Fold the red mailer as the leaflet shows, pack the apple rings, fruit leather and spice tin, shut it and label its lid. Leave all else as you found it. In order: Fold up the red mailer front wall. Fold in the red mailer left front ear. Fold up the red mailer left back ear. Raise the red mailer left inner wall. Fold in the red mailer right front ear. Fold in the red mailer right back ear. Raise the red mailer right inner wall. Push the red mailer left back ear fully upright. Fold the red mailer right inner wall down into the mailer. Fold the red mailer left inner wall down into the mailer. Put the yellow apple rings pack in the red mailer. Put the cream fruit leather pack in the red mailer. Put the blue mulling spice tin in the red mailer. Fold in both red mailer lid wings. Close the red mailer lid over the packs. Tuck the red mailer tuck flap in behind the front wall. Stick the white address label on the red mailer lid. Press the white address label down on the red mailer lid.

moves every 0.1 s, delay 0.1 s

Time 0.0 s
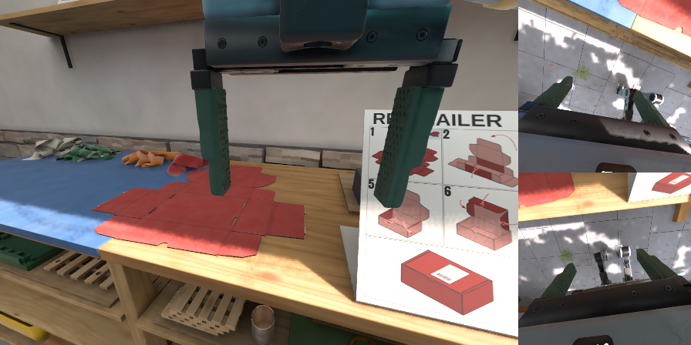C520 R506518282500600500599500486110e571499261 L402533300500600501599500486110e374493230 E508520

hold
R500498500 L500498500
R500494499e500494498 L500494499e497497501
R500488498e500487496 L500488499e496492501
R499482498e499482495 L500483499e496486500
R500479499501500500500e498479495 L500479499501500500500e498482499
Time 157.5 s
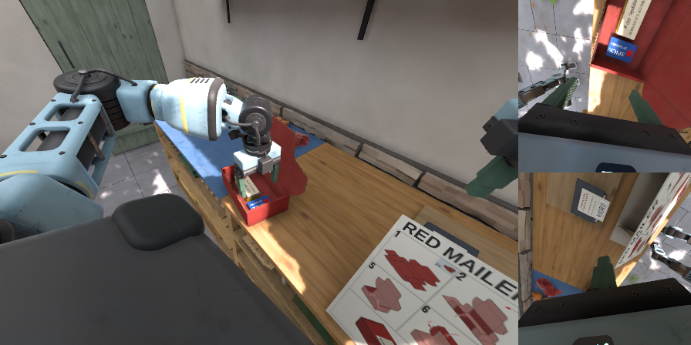C541 R589558307508599513459515410000e602523226 L500597338508599493579498561095e420536342 E543541

R521499519503531501500 L509482448487488490500
R515499514502523500500 L509482448486489490500
R509499510502515499500 L509482452487489491500
R505500505501507500500 L506489470492493494500
R502500501 L503496488
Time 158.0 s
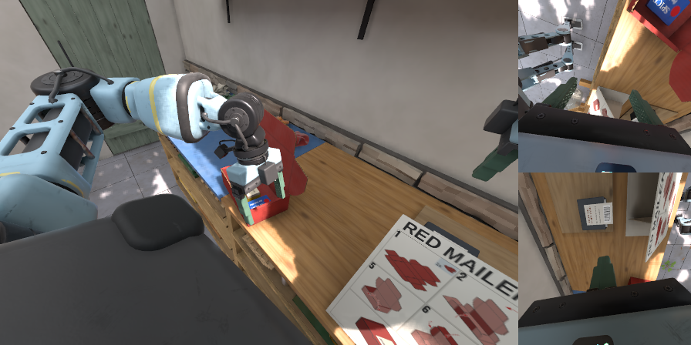C541 R594558312512599513433517428000e598522231 L504589317524594478568499573095e414536340 E543541

R501500500500500500500
R500500500 L501501501499500500500
L500500501
L500500500
hold
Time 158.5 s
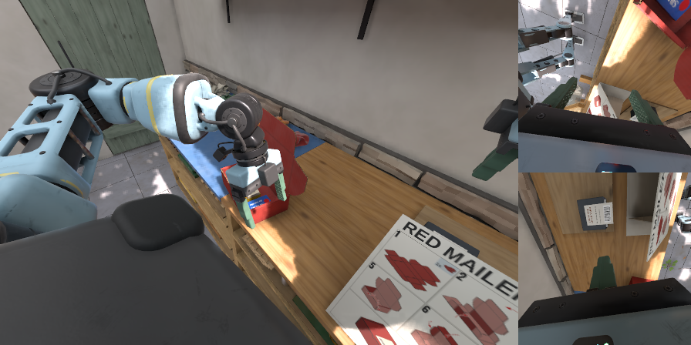C541 R595558312512599513433517428000e598522231 L504589317525594477568500573095e414536339 E543541

hold
hold
R501500500 L501500500
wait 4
B500502499
B499504498
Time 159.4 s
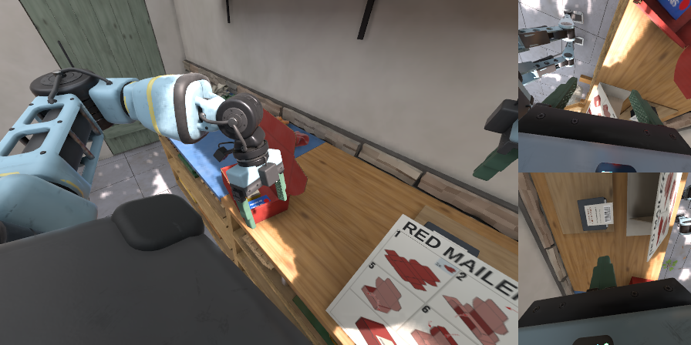C541 R595558312512599513433517428000e597522231 L504589317525594477568500573095e414536340 E543541

B499507498
R499500500 B499510498
B499512497
B498514495
B497516495
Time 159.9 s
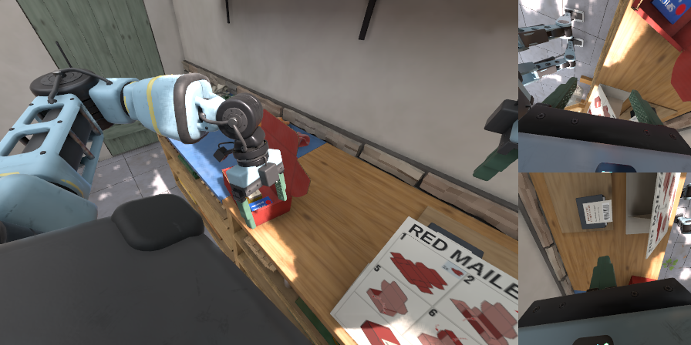C541 R595558312512599513433517428000e597522231 L504589317525594477568500573095e414536340 E543541

B497518494
B497520494
B497522493
B497524493
B497526492
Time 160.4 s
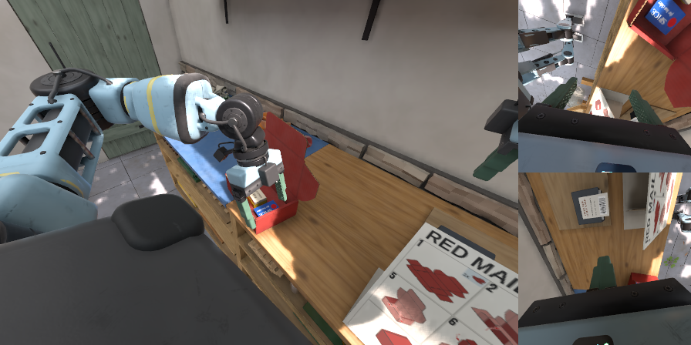C541 R595558312512599513433517428000e597522231 L504589317525594477568500573095e414536341 E543541

B496528492
B496529491
B496531490
B496533490
B495534490
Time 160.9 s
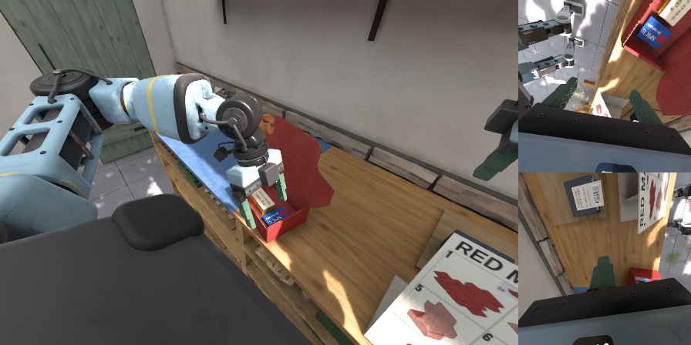C541 R595558312512599513433517428000e596522231 L504589317525594477568500573095e413536341 E543541

B495535490
L500500499 B495536489
B495537488
B495538488
B495540488
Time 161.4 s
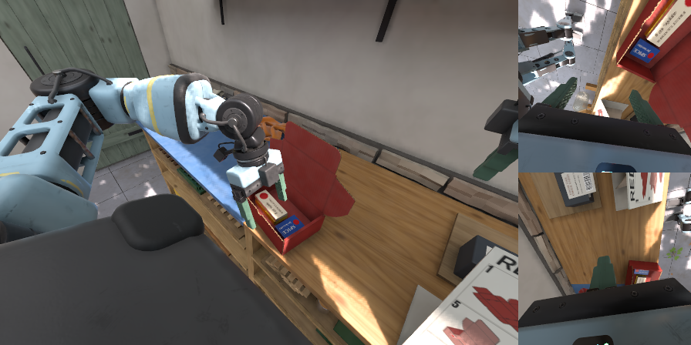C541 R595558312512599513433517428000e596522231 L504589317525594477568500573095e413536341 E543541

B495540488
B495541488
B494541488
B494541487
B495541487
